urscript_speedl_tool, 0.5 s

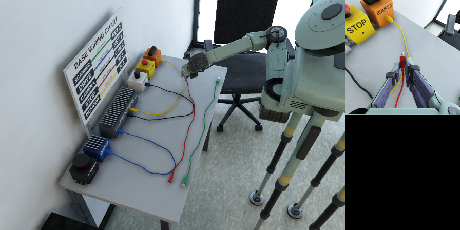R 64 1033 1228, -25 78 57, 91 -1 41, 13. Base. Camera 1093, 0 74 67, 100 0 0

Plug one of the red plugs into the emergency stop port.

speedl(in_tool([0.053, -0.063, 0.044, 0.43, -0.04, -0.55]), a=5)
rq_move(255)
set_base([0.000, 0.000, 0.000])
